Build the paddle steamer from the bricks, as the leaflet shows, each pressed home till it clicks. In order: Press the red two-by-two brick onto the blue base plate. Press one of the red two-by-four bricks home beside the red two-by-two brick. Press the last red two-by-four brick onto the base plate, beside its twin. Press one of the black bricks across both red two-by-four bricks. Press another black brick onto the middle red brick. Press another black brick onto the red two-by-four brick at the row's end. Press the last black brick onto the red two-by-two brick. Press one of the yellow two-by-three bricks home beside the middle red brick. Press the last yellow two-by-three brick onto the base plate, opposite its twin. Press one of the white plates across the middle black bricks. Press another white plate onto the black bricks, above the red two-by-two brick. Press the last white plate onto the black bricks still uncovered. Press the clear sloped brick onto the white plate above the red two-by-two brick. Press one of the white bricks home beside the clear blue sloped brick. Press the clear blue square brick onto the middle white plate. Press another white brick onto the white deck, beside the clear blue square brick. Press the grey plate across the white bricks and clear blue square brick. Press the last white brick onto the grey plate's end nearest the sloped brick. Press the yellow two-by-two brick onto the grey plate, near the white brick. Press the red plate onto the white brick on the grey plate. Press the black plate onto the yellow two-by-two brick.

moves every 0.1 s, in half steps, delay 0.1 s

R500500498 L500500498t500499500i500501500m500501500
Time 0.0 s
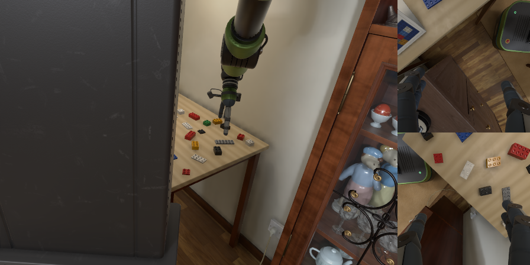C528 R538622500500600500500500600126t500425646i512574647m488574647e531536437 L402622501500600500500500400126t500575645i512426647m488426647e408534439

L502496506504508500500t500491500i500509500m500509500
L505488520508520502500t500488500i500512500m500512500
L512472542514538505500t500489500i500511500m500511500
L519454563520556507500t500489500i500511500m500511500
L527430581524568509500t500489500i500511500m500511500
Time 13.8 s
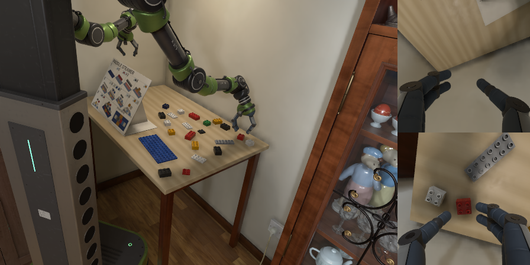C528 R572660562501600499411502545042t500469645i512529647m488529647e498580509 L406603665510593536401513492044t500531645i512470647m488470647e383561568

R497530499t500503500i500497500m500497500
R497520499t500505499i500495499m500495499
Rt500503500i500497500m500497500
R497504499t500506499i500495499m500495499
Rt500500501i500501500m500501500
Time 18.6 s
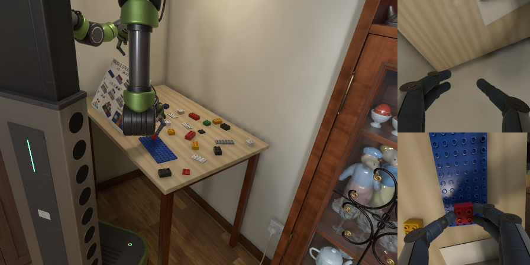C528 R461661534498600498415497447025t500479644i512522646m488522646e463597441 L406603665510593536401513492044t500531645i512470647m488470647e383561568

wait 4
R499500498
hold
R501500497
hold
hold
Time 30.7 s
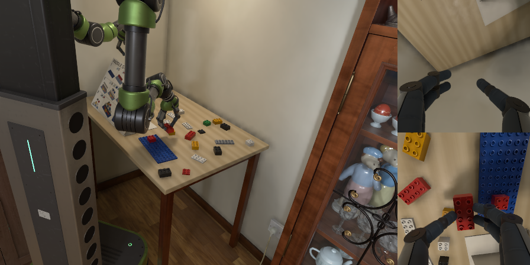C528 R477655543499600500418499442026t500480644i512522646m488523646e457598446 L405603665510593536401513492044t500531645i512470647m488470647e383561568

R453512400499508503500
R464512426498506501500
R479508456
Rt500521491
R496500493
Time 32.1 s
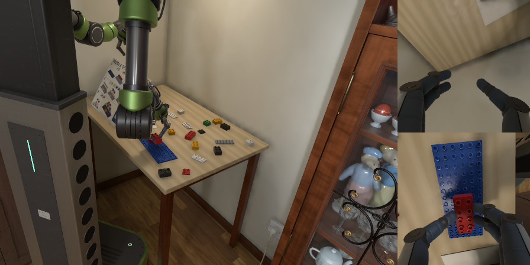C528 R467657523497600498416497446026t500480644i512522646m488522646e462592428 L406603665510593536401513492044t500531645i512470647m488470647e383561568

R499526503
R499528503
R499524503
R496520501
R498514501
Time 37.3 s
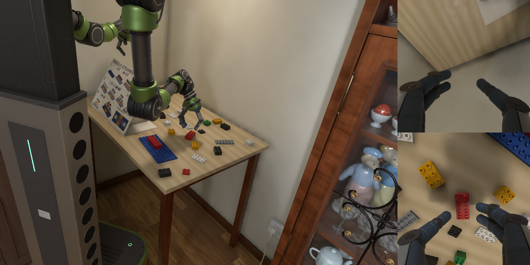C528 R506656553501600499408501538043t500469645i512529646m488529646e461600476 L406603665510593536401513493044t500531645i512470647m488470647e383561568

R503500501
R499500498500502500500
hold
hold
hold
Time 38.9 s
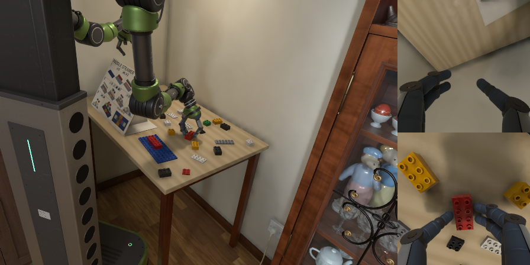C528 R506666553501600499409502541035t500474645i512526646m488526646e462599479 L406603665510593536401513492044t500531645i512470647m488470647e383561568

Rt500496502i500502501m500502501
Rt500505499i500495499m500495499
Rt500517494i500487496m500487496
Rt500525489i500480493m500480493
hold
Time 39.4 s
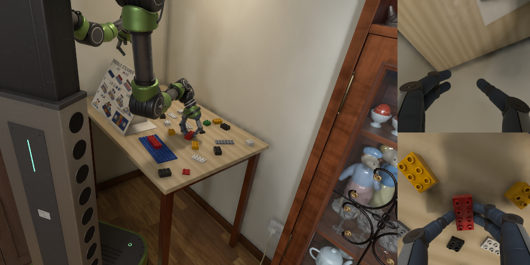C528 R506667553501600499409502541027t500478644i512522646m488522646e462599479 L406603665510593536401513492044t500531645i512470647m488470647e383561568

Rt500522491i500480494m500480494
Ri500480493m500480493
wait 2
R499494498
R499488498
R499474498
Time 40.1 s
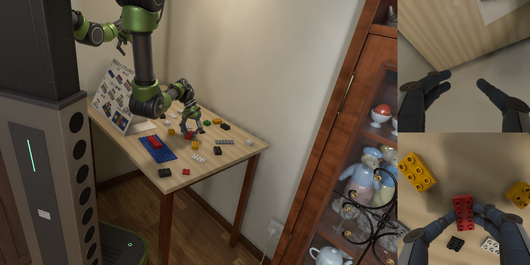C528 R506666553501600499409502541026t500480643i512522646m488522646e462599479 L406603665510593536401513492044t500531645i512470647m488470647e383561568

R497462497500498500500
R488456483501482502500
R475458462501464502500
R453464429501446502500
R436468405501436502500
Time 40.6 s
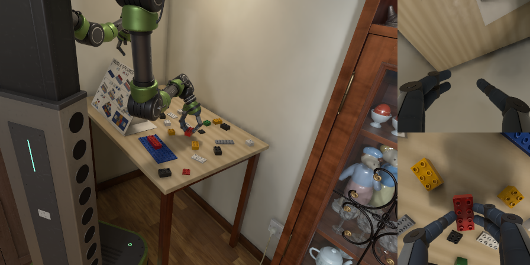C528 R505660551501600499406501534026t500480643i512522646m488522646e461600475 L406603665510593536401513492044t500531645i512470647m488470647e383561568

R424474387501434504500
R417480380501434504500
R417488378501436504500
R417496380499436504500
R421504385499436504500
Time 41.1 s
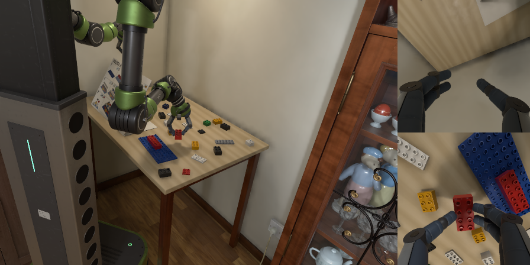C528 R490655530499600500401499490026t500480643i512522646m488522646e453598444 L405602665510593536401513492044t500531645i512470647m488470647e383561568

R429510395499436504500
R445514417499444503500
R461514441499458503500
R478510467501474502500
hold
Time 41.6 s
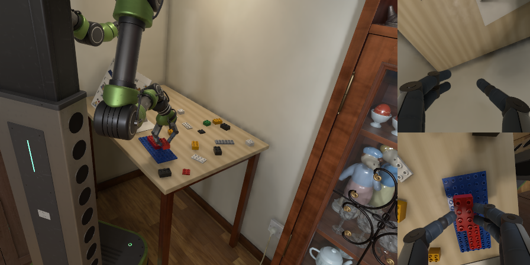C528 R477657511497600498413497451026t500480643i512522646m488522646e452587419 L405602665510593536401513492044t500531645i512470647m488470647e383561568

Rt500520492m500480493
hold
hold
R499508498
R500516500
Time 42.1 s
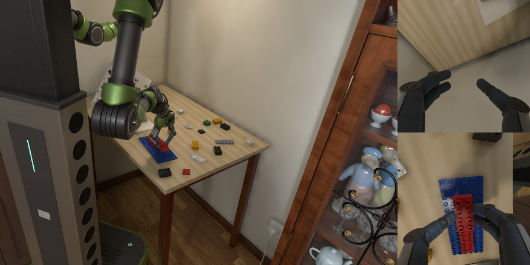C528 R476658509497600499416496446026t500480643i512522646m488522646e451586416 L406603665510593536401513492044t500531645i512470647m488470647e383561568

R498524501
R498526501
R496524501
R496518501
R496514501
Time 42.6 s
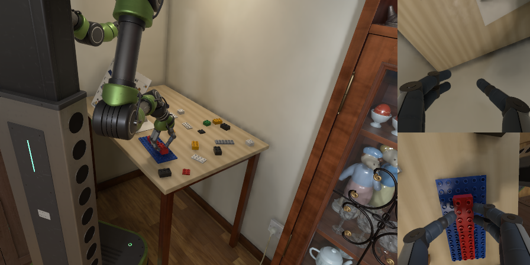C528 R476662510497600498416496446026t500480643i512522646m488522646e452586417 L406603665510593536401513492044t500531645i512470647m488470647e383561568

R498510501
R498508501
R500506500
hold
R499502498
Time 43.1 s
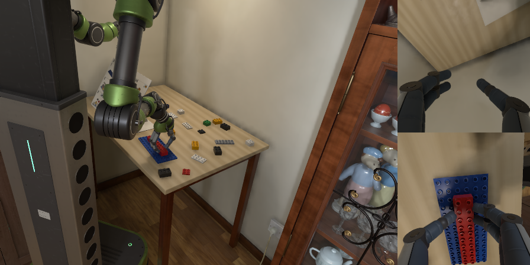C528 R475664510497600498416496446026t500480643i512522646m488522646e452587418 L406603665510593536401513492044t500531645i512470647m488470647e383561568

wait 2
R499506498
R499510498
R499516498
R499522498
R499526496
R499528496
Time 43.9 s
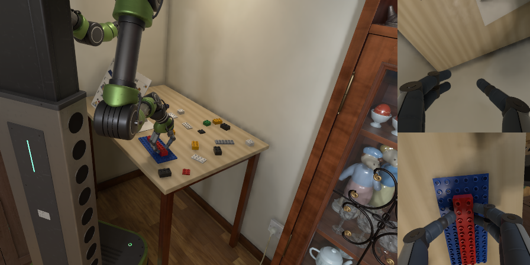C528 R475665510497600499416497446025t500480643i512522645m488522646e452587418 L405602665510593536401513493044t500531645i512470647m488470647e383561568

R499526496t500522491i500481494m500481494
R499526496
R501526496
hold
hold
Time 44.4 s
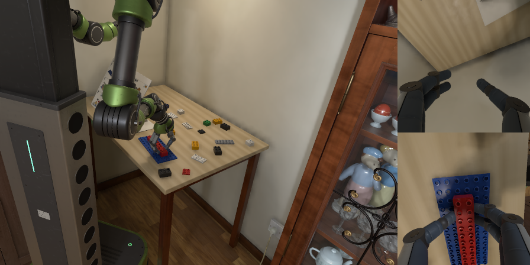C528 R475666510497600499416497446025t500480643i512523645m488522645e452587419 L405602665510593536401513493044t500531645i512470647m488470647e383561568

hold
R499518496
R499510496
R499502496
R499496496t500516494i500485496m500485496
Rt500506498i500495499m500495499
Rt500499500i500501500m500501500
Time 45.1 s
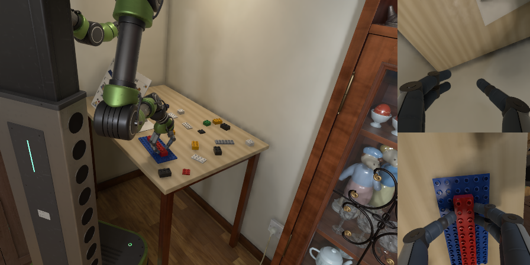C528 R476666510497600499416496446026t500480643i512523646m488523646e452587418 L406603665510593536401513492044t500531645i512470647m488470647e383561568

R497498499t500498500i500502500m500502500
Rt500498500i500502500m500502500
hold
R499498498
R499494498
R499488498
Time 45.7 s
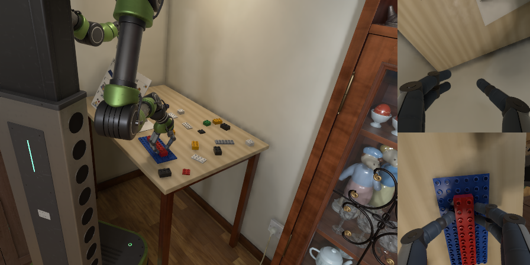C528 R475665510497600498416496446032t500477643i512526646m488525646e453587418 L406602665510593536401513492044t500531645i512470647m488470647e383561568

R499474498
R501464497500504500500t500497501i500502500m500502500
R506464492500520500500t500495501i500503500m500503500
R514472485503538501500t500494502m500503500
R521478470504560501500t500495501i500502500
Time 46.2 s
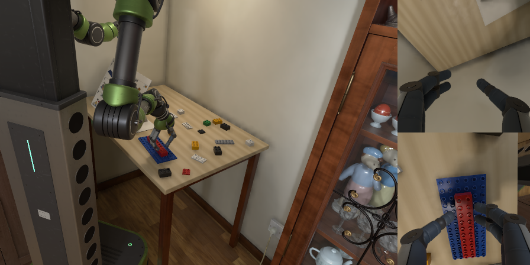C528 R476660510497600499414497448035t500475644i512527646m488527646e452586417 L406602665510593536401513492044t500531645i512470647m488470647e383561568

R526480457509576501500t500497501m500502500
R527482442508586499500t500498501
R526484432510592499500
R522486423508592497500
R519490418507592496500
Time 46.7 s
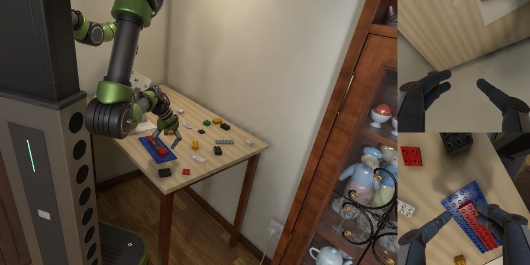C528 R481656502497600506400497496042t500470645i512529646m488529646e447584414 L406602665510593536401513492044t500531645i512470647m488470647e383561568

R515492415507592496500
R511496414506592494500
R505500416506592494500i500501501
R500502420506592492500
R496506427504588492500
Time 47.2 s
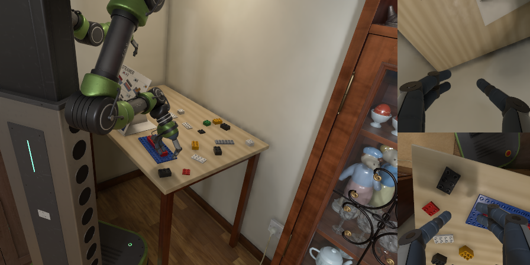C528 R484655485505599511418498557043t500470646i512529646m488530646e438579410 L406603665510593536401513492044t500531645i512470647m488470647e383561568

R491508437502580493500
R490510453500566494500
R492508469501548496500
R494506483499530498500
hold
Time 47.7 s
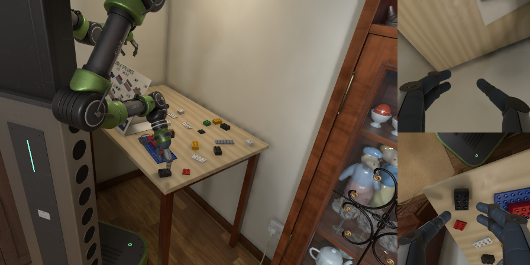C528 R483657473515599507458500591043t500470646i512530647m488530646e432577410 L405603665510593536401513492044t500531645i512470647m488470647e383561568

R499500496500504500500
hold
hold
R499500498
R497508499
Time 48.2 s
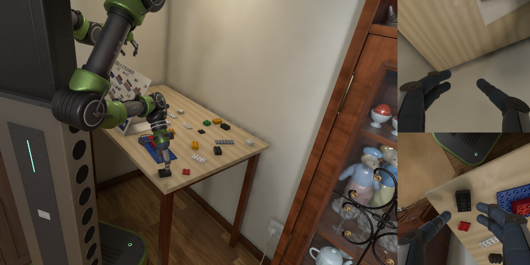C528 R483657472516599506464500593043t500470646i512530647m488530646e431577411 L405603665510593536401513492044t500531645i512470647m488470647e383561568

R497522499
R498536501
R498544501
R499542498
R499536498
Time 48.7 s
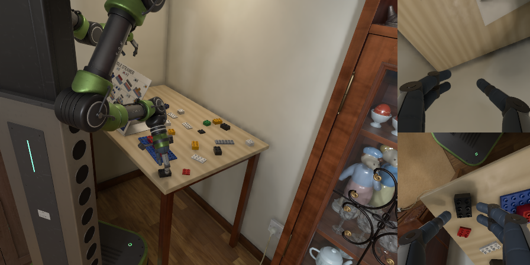C528 R482662473516599506464500593043t500470646i512530647m488530646e432578412 L405603665510593536401513492044t500531645i512470647m488470647e383561568

R499526498t500503499i500497499m500499500
R497518499t500510497i500492498m500493499
Rt500503499i500497499m500499500
Rt500510498i500492499m500492499
Rt500497502i500501501m500500501
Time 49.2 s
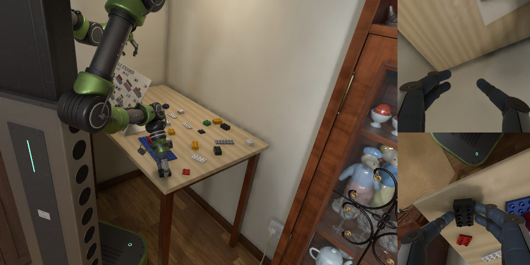C528 R482667473516599506464500593033t500475644i512525646m488526646e433579413 L405603665510593536401513492044t500531645i512470647m488470647e383561568

hold
Rt500498501i500501500
Rt500510497i500492498m500492498
Rt500521492i500484495m500484495
Rt500504501i500496501m500495500
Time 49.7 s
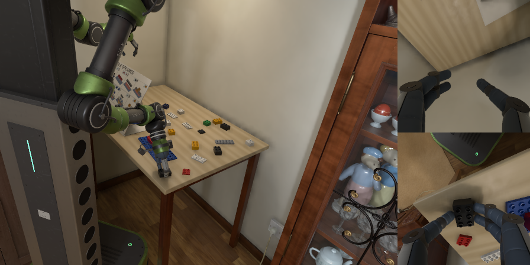C528 R482667473516599506464500593028t500478644i512523646m488523646e433579413 L405603665510593536401513492044t500531645i512470647m488470647e383561568

Rt500504499i500496499m500495499
Rt500514495i500488496m500488496
Rt500525489i500481493m500481493
Rt500524489
Ri500480493m500480493
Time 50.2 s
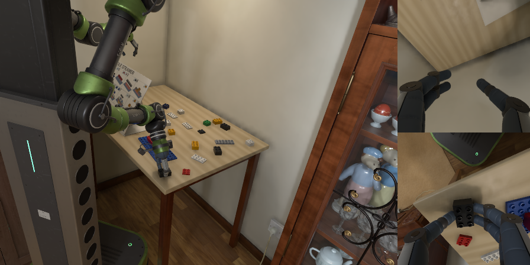C528 R482667473516599506464500593026t500479644i512522646m488522646e433579413 L405603665510593536401513492044t500531645i512470647m488470647e383561568

Rt500523490
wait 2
R499494498
R499488498
R499474498
R500464500500498500500
R504464507500482500500
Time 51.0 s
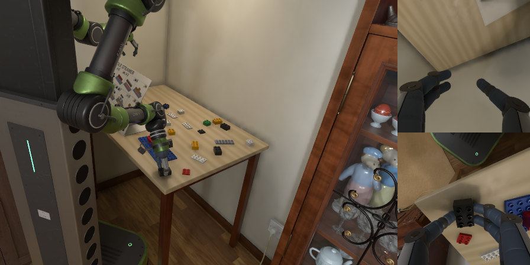C528 R482666473516599507464500593026t500480644i512522646m488522646e433579412 L406603665510593536401513492044t500531645i512470647m488470647e383561568

R508470518500462500500
R510474537502438499500
R509476552503422501500
R503476566503412501500
R498478577503410501500
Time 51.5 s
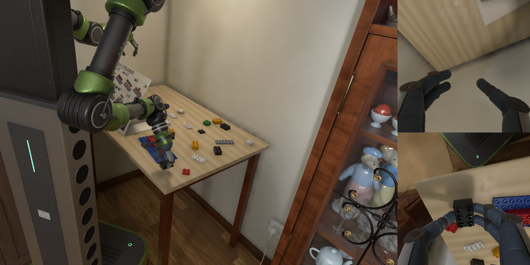C528 R484659478513599511439499579026t500480644i512522646m488522646e436577409 L405603665510593536401513492044t500531645i512470647m488470647e383561568

R491482585503408501500
R486484589503408501500
R478488592503408501500
R474490591501408502500
R468496587501408502500
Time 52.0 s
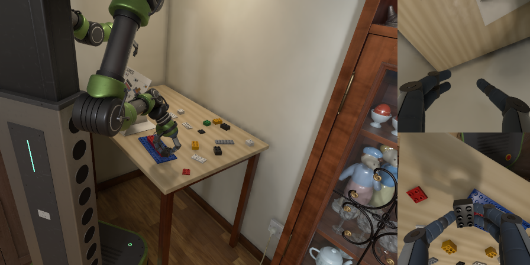C528 R482656495502599517404497527026t500480644i512522646m488522646e445579409 L406603665510593536401513492044t500531645i512470647m488470647e383561568

R467500583501408504500
R465506571501412504500
R467508558501418502500
R471508539501434502500
R479506526503452501500
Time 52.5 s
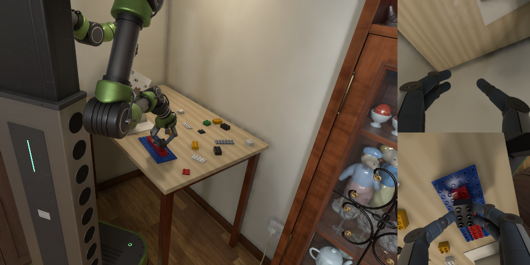C528 R475656511489598514406495466026t500480644i512522646m488522646e448584414 L406603665510593536401513492044t500531645i512470647m488470647e383561568

R487504513503472501500
hold
hold
hold
hold
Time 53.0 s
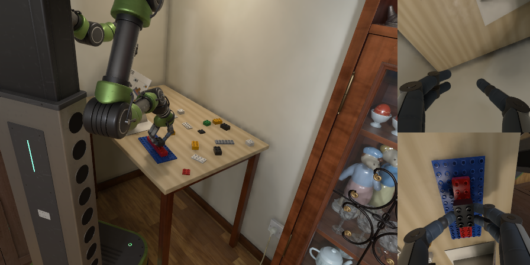C528 R472657515486598512416495446026t500480644i512522646m488522646e447585415 L406603665510593536401513492044t500531645i512470647m488470647e383561568

R497506499499502498500
R497512499499504496500
R497514499499504496500
R499512498
R499510498
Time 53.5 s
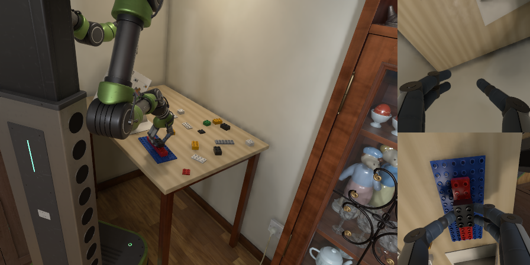C528 R472659515488599512415496447026t500480644i512522646m488522646e449585415 L406603665510593536401513492044t500531645i512470647m488470647e383561568

R499508498
hold
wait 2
R499506498
R499510498
R499514498
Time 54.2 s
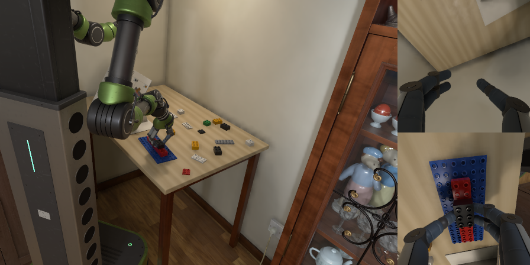C528 R472660515488599512415496448026t500480644i512522646m488522646e449585416 L405603665510593536401513492044t500531645i512470647m488470647e383561568

R499518496
R499522496t500522491i500479492
R499522496
R499522496t500523490i500481493
R499522496
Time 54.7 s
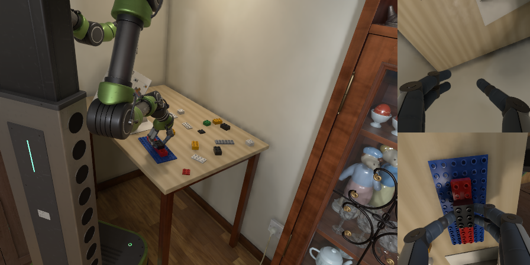C528 R472661515488599512415496448025t500480644i512522645m488522646e449585416 L405602665510593536401513493044t500531645i512470647m488470647e383561568

R499522496
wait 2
R499514496
R499508496
R499502496
R499498496t500517494i500485496m500485496
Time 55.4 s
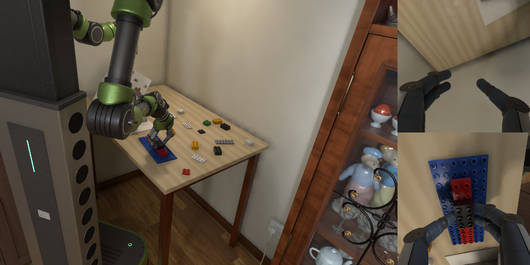C528 R472661515488599512415496447025t500480643i512522645m488523646e449585416 L405603665510593536401513492044t500531645i512470647m488470647e383561568

R497496497t500506498i500495499m500495499
Rt500499500i500501500m500501500
Rt500498500i500502500m500502500
R499498498t500498500i500503500m500503500
hold
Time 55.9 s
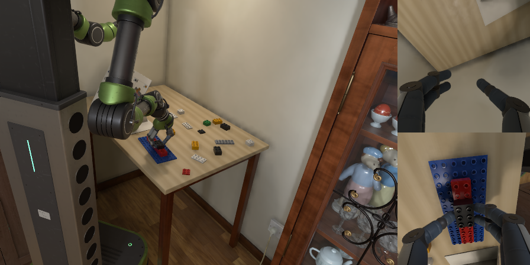C528 R472661514488599512415496448031t500477644i512525646m488525646e450585416 L406602665510593536401513492044t500531645i512470647m488470647e383561568

hold
Ri500499500
Rt500497501i500501500m500501500
R499496498t500496501
R499488498t500495501m500501500
R499474498i500502501
R499462504t500496501i500503501m500502501
R503456528497498499500
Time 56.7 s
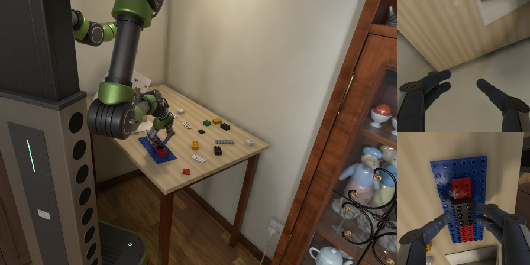C528 R472659514488599512415496447038t500472645i512527646m488527646e449585415 L406602665510593536401513492044t500531645i512470647m488470647e383561568

R514456559497494497500m500502500
R534462594496492495500
R554466617496492495500
R575474627494492496500
R590482628496492495500
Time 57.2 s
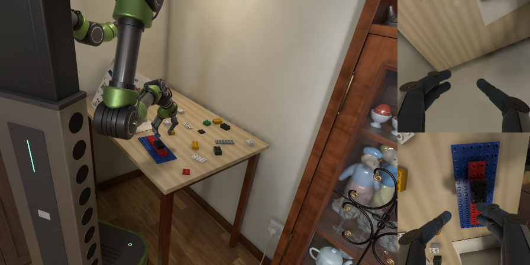C528 R477651527490599509417497445042t500470646i512529647m488529646e450591427 L406602665510593536401513492044t500531645i512470647m488470647e383561568

R601490622496492495500
R607494618496492495500
R612498612496492495500
R617502608498492494500
R620506605498494494500
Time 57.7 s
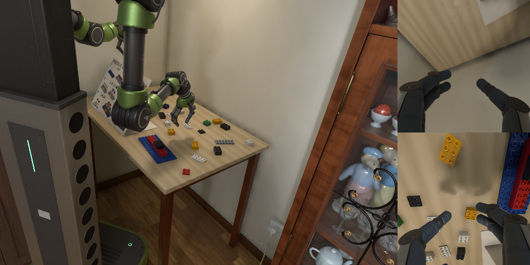C528 R496650552492600505420497440043t500470646i512529647m488529646e455600458 L406603665510593536401513493044t500531645i512470647m488470647e383561568

R623508600498494494500
R628510596498494494500
R629512589497492492500
R634514583497492492500
R634516577497492492500
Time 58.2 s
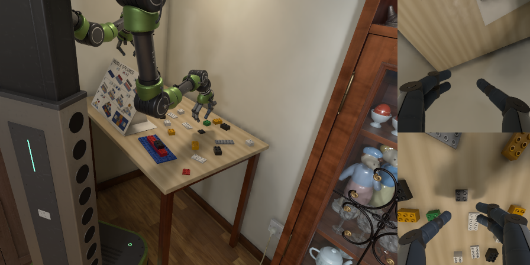C528 R522652573495600503423498436043t500470646i512529647m488529646e468598484 L406603665510593536401513493044t500531645i512470647m488470647e383561568

R634518564498492494500
R625518552498492494500
R604516532500494494500
R578512518500496494500
R544506506
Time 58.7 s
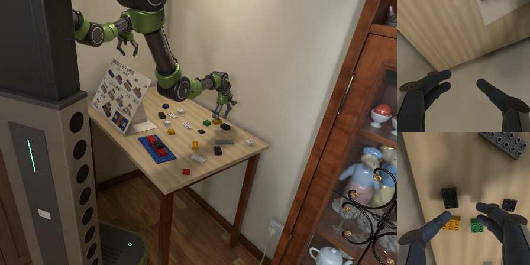C528 R548656586498600500427499432043t500470646i512529647m488529646e485588504 L406603665510593536401513493044t500531645i512470647m488470647e383561568

R520502502
hold
R499498498
hold
hold
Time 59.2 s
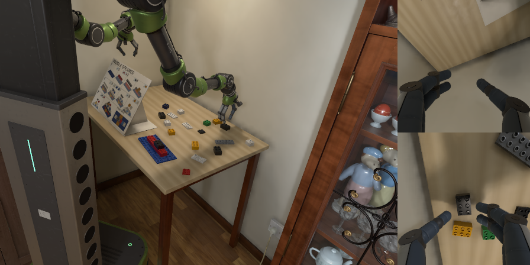C528 R554657587500600500427500431043t500470646i512529647m488529646e489586507 L406603665510593536401513492044t500531645i512470647m488470647e383561568

hold
R499514498
R499528496
R497540497
R497542497
R497538499
R497530499t500503500i500497500m500497500
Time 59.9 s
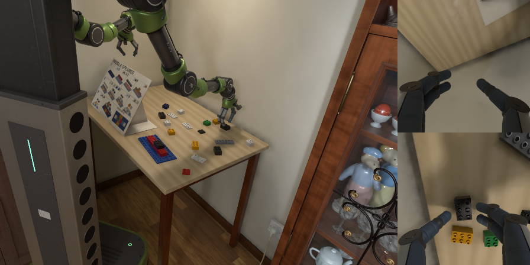C528 R554663587500600500427500431043t500470646i512529647m488529646e490585508 L406603665510593536401513493044t500531645i512470647m488470647e383561568

R497518499t500506499i500496499m500496500
R497510497t500503500i500497500m500497500
Rt500506498i500495499m500495499
Rt500499500i500500501m500499500
R499500498
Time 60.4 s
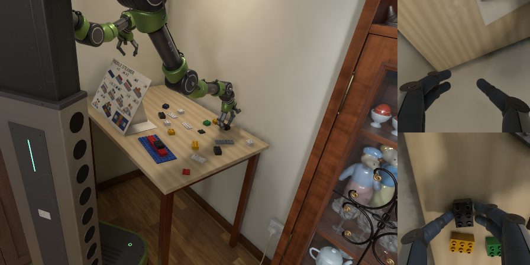C528 R554667587500600500427500431035t500474645i512526646m488526646e491584509 L406603665510593536401513492044t500531645i512470647m488470647e383561568

Rt500503501i500496500m500496500
Rt500503501i500494500
Rt500504500m500496500
R497496499t500501500i500499500m500501500
Rt500510496i500493497m500494498
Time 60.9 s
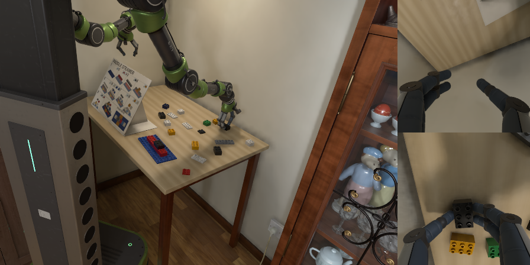C528 R554667587500600500427500431029t500476646i512522647m488522646e491584509 L406603665510593536401513492044t500531645i512470647m488470647e383561568

Rt500520492i500485494m500486495
Rt500526488i500479492m500480493
hold
Rt500523490m500480493
hold
